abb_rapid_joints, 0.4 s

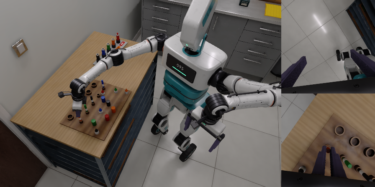R joints 86 19 -75 36 -113 88 -128, 685 -288 103, 16 -12 -98, -59 -80 0, 12. L joints -17 130 35 103 130 -93 32, 388 327 308, 0 0 -100, 0 -100 0, 128. Torso joints 382. Base. Camera 865 448 1129, -43 -46 -78, -74 67 1
T_ROB_R: MoveAbsJ [86.4,18.7,-74.9,36.1,-112.7,88.2,-127.5], vmax, fine, tool0;
T_ROB_R: g_MoveTo 11.8;
T_ROB_L: MoveAbsJ [-17.0,129.7,35.4,102.6,129.6,-92.8,32.0], vmax, fine, tool0;
T_ROB_L: g_MoveTo 128.0;
Set_torso [381.7];
Set_base [0.0,0.0,0.0];

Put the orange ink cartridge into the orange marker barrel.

T_ROB_R: MoveAbsJ [89.1,18.6,-74.7,35.8,-112.1,90.8,-128.1], vmax, fine, tool0;
T_ROB_R: g_MoveTo 0.5;
T_ROB_L: MoveAbsJ [-17.0,129.7,35.4,102.7,129.6,-92.9,32.0], vmax, fine, tool0;
